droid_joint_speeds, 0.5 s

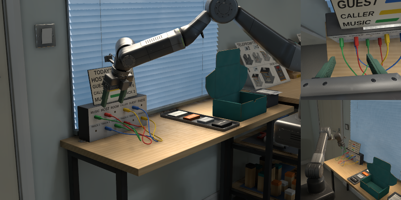R joints -50 66 44 -19 56 54, 647 503 168, 38 3 -93, 7 -100 0, 78. Torso joints 438. Base. Camera -649 1479 552, 72 -65 -23, -67 -74 -1

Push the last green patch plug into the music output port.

[-0.04, -0.53, 0.67, -0.04, -0.13, 0.10, 0.10, 0.000, 0.000, 0.000, 0.000]
